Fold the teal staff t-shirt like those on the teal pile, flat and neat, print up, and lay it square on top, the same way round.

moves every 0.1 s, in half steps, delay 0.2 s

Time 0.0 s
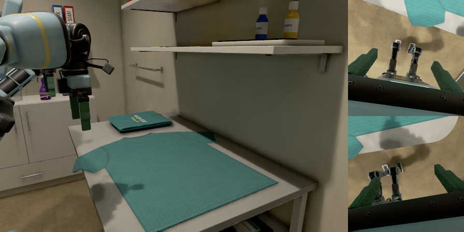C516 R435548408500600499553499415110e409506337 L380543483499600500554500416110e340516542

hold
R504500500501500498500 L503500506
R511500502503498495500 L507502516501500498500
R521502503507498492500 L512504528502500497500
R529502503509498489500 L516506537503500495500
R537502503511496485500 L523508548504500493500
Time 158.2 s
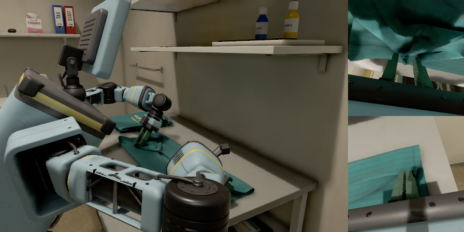C516 R544609423565567537549500413003e505559327 L457607511450581471550500413031e414555557

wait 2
L500500500500500500496
hold
L500500500500500500496
L500500500500500500496
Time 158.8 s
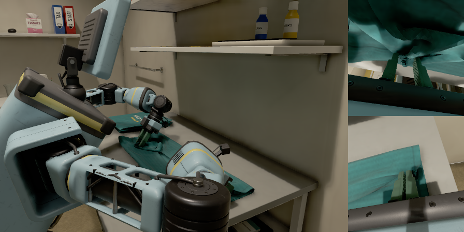C516 R544609423565567537549500413003e505559327 L457608511449581471550500413029e415556557

L500500500500500500496
L500500500500500500496
L500500500500500500496
L500500500500500500496
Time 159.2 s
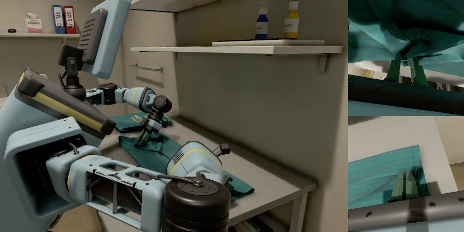C516 R544609423565567537549500413003e505559327 L457608511449581471550500413021e415556557

L500500500500500500496
L500500500500500500496
L500500500500500500497
L500500500500500500497
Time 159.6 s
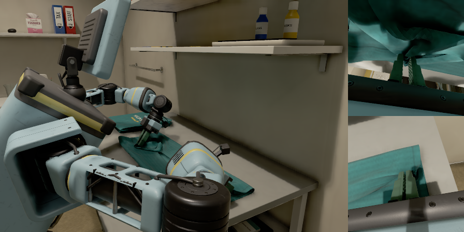C516 R544609423565567537549500413003e505559327 L457608511449581471550500413013e415556557

hold
L500500500500500500497
hold
hold
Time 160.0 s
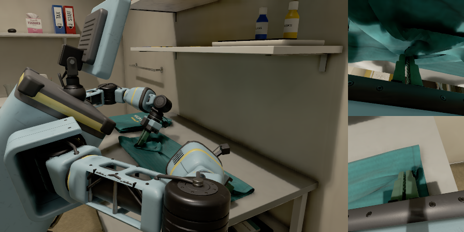C516 R544609423565567537549500413003e505559327 L457608511449581471550500413006e415556557

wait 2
R500498500 L502494501502500497504
R502494501 L501488503504500493500
R503490502 L501482503506500490500
R505488503 L502476501508500486500
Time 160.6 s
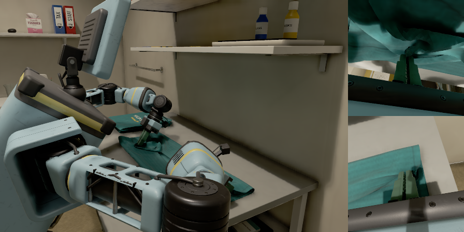C516 R544609423564567537549500413003e505559327 L457608511450581471550500413004e415556557

R507486504499500502500 L503470502510500483500
R509482505 L504466505512500479500e478464506
R510480506 L504462505513500477500
R512482507499500502500 L504458505514500476500
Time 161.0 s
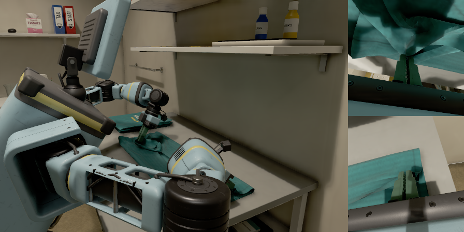C516 R545606424564568537550500413003e506558328 L458603512459588476550500413004e412552558

R514484508 L506458506514500476500
R514482508498500503500 L510458506515500474500
R514482508 L516458509515500474500
R516482509498500503500 L521458512515500474500
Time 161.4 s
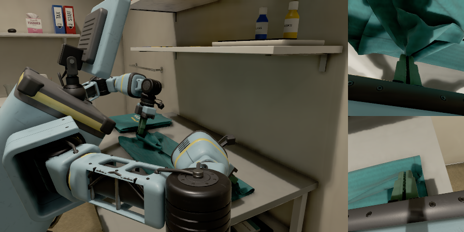C516 R548602425563569536549500413003e507556329 L459594513475596486550500413004e406544559

R517484510 L527458518515500474500
R517486510498500503500 L532458521515502474500
R517486510 L537460524515500474500e491476495
R519486511496500502500 L543462525515500474500e491476495
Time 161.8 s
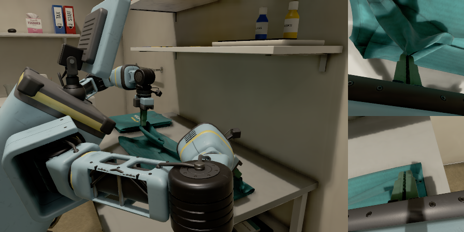C516 R551599427561571535550500413003e508554332 L464585516495600497550500413004e403539559

R519490511e508486518 L545462526515500474500
R516490512498500503500e506482517 L546464529515500474500
R516490512498500503500e507488516 L546466529515500474500
R517492510498500503500 L546470529515500474500
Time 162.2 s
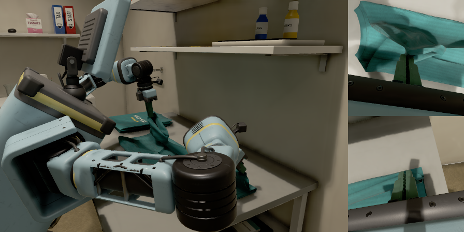C516 R555596430560573534550500413003e510552336 L473576521515599509550500413004e401534558

R519492511498500503500 L549470528516500472500
R519492511498500503500 L551472532515500474500e506510501
R519492511498500503500 L555472534513500473500e509522505
R520494514498500503500 L558476536513500473500e511516502
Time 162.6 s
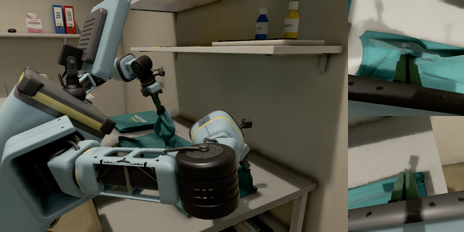C516 R559594432557575533550500413003e511550339 L483569527534592520550500413004e401532558

R518494513498500503500 L557478533514500476500
R517494510498500503500 L552480530515500478500
R515496506 L545484526511500481500
R512498507499500502500 L537488524509500484500
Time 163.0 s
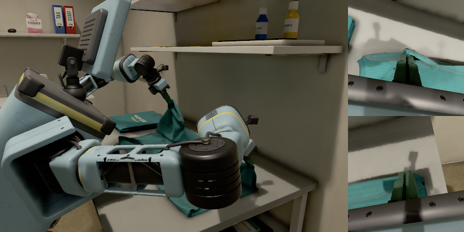C516 R564592435555577532550500413003e513549344 L497563536552580530550500413004e404536558

R508498507499500502500 L530490520507500488500
R507500504 L523492513505502491500
R503500502 L510496506503502495500
hold
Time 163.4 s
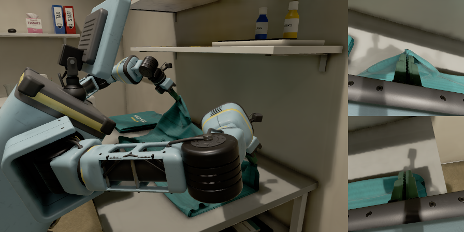C516 R566592437554578531550500413003e514548346 L504561540560573534550500413004e405537557

L500500500
hold
R500500500499500502500
hold
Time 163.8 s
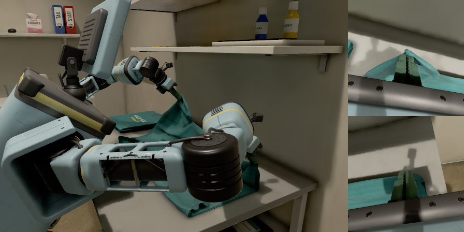C516 R566592437554578531550500413003e514548347 L506560541562571535549500413004e405537558

hold
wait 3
R498502499501500498500 L500506500
R497506498 L500514500
R495508497501500498500 L498522499
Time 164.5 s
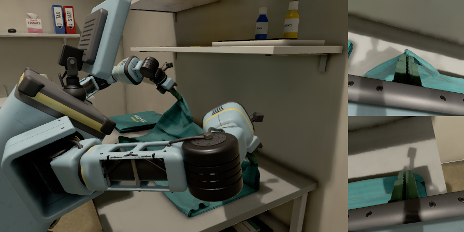C516 R566592437553579531550500413003e514548347 L506560541561571535549500413004e406537557

R495508497502500497500 L497526498e495506504
R491510495502500497500 L493528496e494502503
R488510493502500497500 L487528495e492510507
R486508492502500497500 L475526488499500502500e489510507
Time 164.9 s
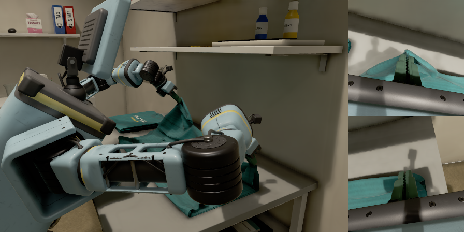C516 R566593436555577531550500413003e514549345 L505565541561571535549500413004e405539558

R484506491502500497500 L463524481498500503500e481506510
R481508489 L456524477497500505500e481508510
R481508489501500498500 L456526477497500505500e482506508
R483508490502500497500 L460528477497500505500e485504505
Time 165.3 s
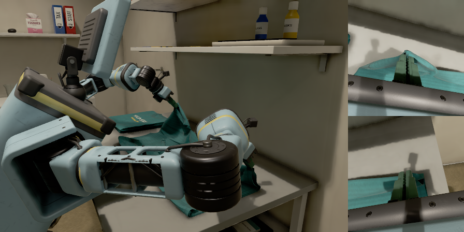C516 R563595435557575533550500413003e513550342 L500570538561572534549500413004e402540560

R483508490 L462528478497500505500
R484510491502500497500 L462530478496500507500
R484510491502500497500 L463532481496500507500
R484512491502500497500 L464532482496500507500
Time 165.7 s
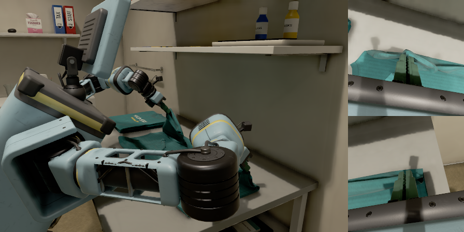C516 R559597432558574533550500413003e511552339 L491576533558574533549500413004e398542562

R484512491502500497500 L464532482496500507500
R484512491502500497500e494502487 L465532480497498505500
R484512491502500497500 L465534480497500505500
R484512491502500497500 L465534480496500507500
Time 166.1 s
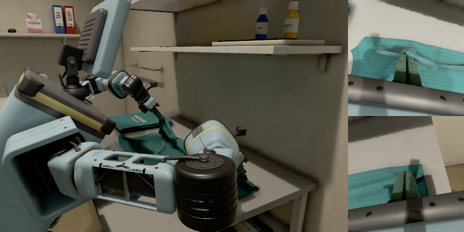C516 R555599430561572535550500413003e510554336 L483583529554578531549500413004e396544563

R484514491502500497500 L464534482495500509500e492504502
R486514492 L465534480495500509500
R486514492501500498500 L465534480495500509500
R486512492 L467536481495500509500
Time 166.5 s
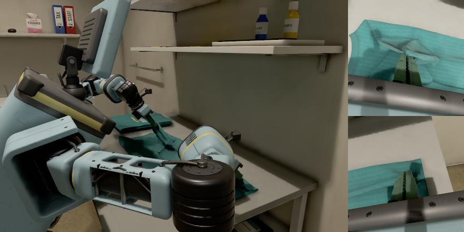C516 R552602428563569536549500413003e509555333 L475591524550581529550500413004e394546564

R484514491501500498500 L466536483496500507500
R486514492501500498500 L470532485496500507500
R488512493501500498500 L474530485496500507500
R490512494 L477526487497500505500
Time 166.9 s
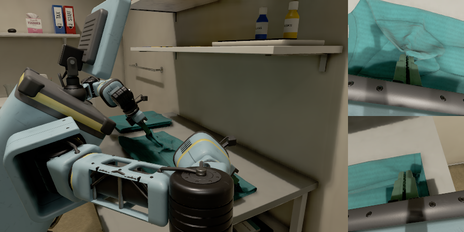C516 R549605427564568536550500413003e508557331 L467598520546585526550500413004e393549565

R493510496501500498500 L481522489497500505500
R495506497 L486518492
R495504497 L490512494499500502500
R497504498
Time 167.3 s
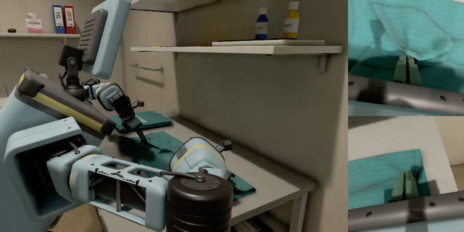C516 R546607425564567537550500413003e507559329 L462604517542588524550500413004e393552565

L498502499
hold
hold
hold
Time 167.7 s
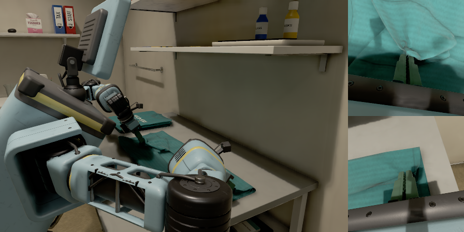C516 R546608425565567537549500413003e507559329 L461606516541588523550500413004e392552565

R498502499 L497504498499500502500
R495504497 L493508496498500503500e501494498
R493506496 L491510495497500505500
R495506497 L491508495
L494506499498500503500
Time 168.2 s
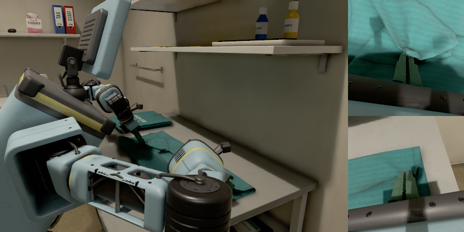C516 R545608425565567537550500413003e506559329 L460607516540589523550500413004e393552565

R499502497
L500500500
hold
hold
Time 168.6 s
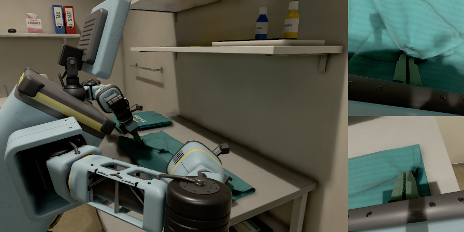C516 R545609424565567537550500413003e506560328 L459608515538590521550500413004e392552565

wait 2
R502500497500500500537 L500500500500500500536
R504500493
R505500491
R504500493
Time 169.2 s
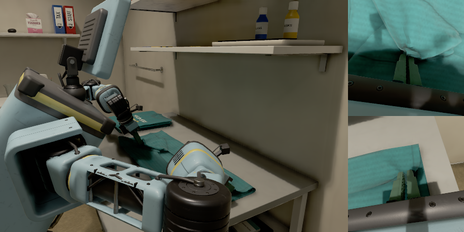C516 R545609424565567537550500413014e506560328 L459608515538590521550500413010e392552565

R504500493
R504500493
hold
hold
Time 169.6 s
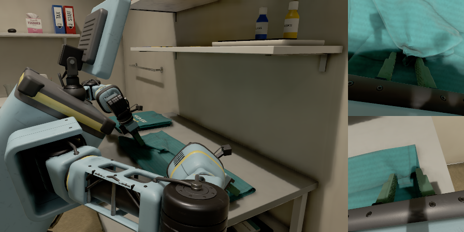C516 R546609422565567537550500413040e505560326 L459608515538590521550500413040e392552565

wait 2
R494496494498500503500 L495500497499500502500
R487492490497500505500 L490500494497500505500
R477486487495500509500e493486492 L486498492495500509500
R471484483493500512500e492484491 L483496490493500512500
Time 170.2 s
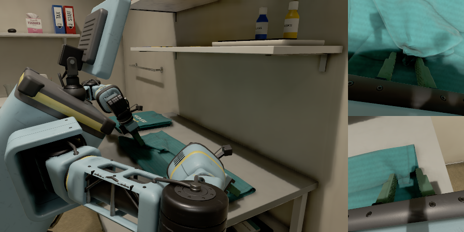C516 R545609421564568536550500413040e504560325 L458608515537590521550500413040e392552565

R470482480492500514500e492484491 L481494489491500516500
R473482482491500516500 L481492489493500517500
R475480483491500516500 L486490492493500517500
R475480483491500516500 L491488495491500516500
